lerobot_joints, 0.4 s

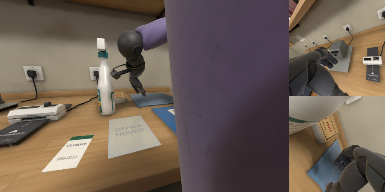R joints -31 122 30 128 61 -95 93, 437 -441 74, -25 -40 -88, 77 -64 7, 40, tips 16 13 105, 26 68 106, 7 68 106. L joints 139 4 -82 74 90 -98 70, 499 -26 370, 0 0 -100, -100 0 0, 83, tips 17 11 104, 26 -92 107, 7 -92 107. Torso joints 266. Head -60 13. Camera 214 -82 154, 48 -84 -23, -87 -50 0
{"right_j1.pos": -31.2, "right_j2.pos": 121.5, "right_j3.pos": 29.6, "right_j4.pos": 128.1, "right_j5.pos": 61.5, "right_j6.pos": -94.9, "right_j7.pos": 93.0, "right_grip.pos": 48, "right_thumb_x.pos": 16.2, "right_thumb_y.pos": 12.6, "right_thumb_z.pos": 105.3, "right_index_x.pos": 26.3, "right_index_y.pos": 68.3, "right_index_z.pos": 106.0, "right_middle_x.pos": 7.2, "right_middle_y.pos": 68.3, "right_middle_z.pos": 106.0, "left_j1.pos": 139.0, "left_j2.pos": 4.5, "left_j3.pos": -82.4, "left_j4.pos": 74.2, "left_j5.pos": 90.3, "left_j6.pos": -98.2, "left_j7.pos": 69.9, "left_grip.pos": 100, "left_thumb_x.pos": 16.8, "left_thumb_y.pos": 10.8, "left_thumb_z.pos": 104.2, "left_index_x.pos": 26.3, "left_index_y.pos": -91.8, "left_index_z.pos": 106.6, "left_middle_x.pos": 7.2, "left_middle_y.pos": -91.8, "left_middle_z.pos": 106.6, "t1.pos": 266.4, "pan.pos": -60.2, "tilt.pos": 13.3}

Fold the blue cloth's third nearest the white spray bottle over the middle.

{"right_j1.pos": -36.9, "right_j2.pos": 122.6, "right_j3.pos": 28.3, "right_j4.pos": 126.1, "right_j5.pos": 57.6, "right_j6.pos": -91.6, "right_j7.pos": 96.4, "right_grip.pos": 49, "right_thumb_x.pos": 16.4, "right_thumb_y.pos": 12.2, "right_thumb_z.pos": 105.3, "right_index_x.pos": 26.3, "right_index_y.pos": 68.4, "right_index_z.pos": 106.0, "right_middle_x.pos": 7.2, "right_middle_y.pos": 68.4, "right_middle_z.pos": 106.0, "left_j1.pos": 139.0, "left_j2.pos": 4.5, "left_j3.pos": -82.4, "left_j4.pos": 74.2, "left_j5.pos": 90.3, "left_j6.pos": -98.2, "left_j7.pos": 70.0, "left_grip.pos": 100, "left_thumb_x.pos": 16.8, "left_thumb_y.pos": 10.8, "left_thumb_z.pos": 104.2, "left_index_x.pos": 26.3, "left_index_y.pos": -91.8, "left_index_z.pos": 106.6, "left_middle_x.pos": 7.2, "left_middle_y.pos": -91.8, "left_middle_z.pos": 106.6, "t1.pos": 266.4, "pan.pos": -60.2, "tilt.pos": 13.3}
